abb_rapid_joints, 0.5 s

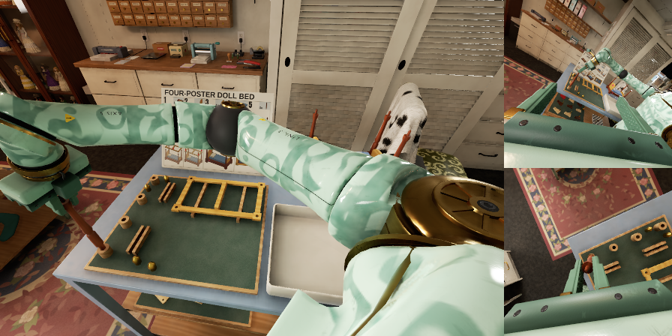R joints 93 13 -77 77 -142 101 8, 607 -19 206, 33 13 -93, 38 -93 1, 17. L joints -3 52 56 111 -80 104 -54, 353 405 368, 49 -86 -14, -78 -51 36, 110. Torso joints 318. Base. Head -48 40. Camera 131 -63 543, 51 -57 -64, -74 -67 0
T_ROB_R: MoveAbsJ [92.7,13.2,-77.5,76.5,-142.4,100.7,8.3], vmax, fine, tool0;
T_ROB_R: g_MoveTo 17.3;
T_ROB_L: MoveAbsJ [-3.1,51.7,55.7,111.3,-80.4,103.8,-54.4], vmax, fine, tool0;
T_ROB_L: g_MoveTo 110.0;
Set_torso [317.6];
Set_base [0.0,0.0,0.0];
Set_head [-48.0,39.9];

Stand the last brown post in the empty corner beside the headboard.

T_ROB_R: MoveAbsJ [97.3,25.8,-76.2,90.8,-139.2,107.2,9.4], vmax, fine, tool0;
T_ROB_R: g_MoveTo 0.1;
Set_base [-0.1,-0.2,0.0];
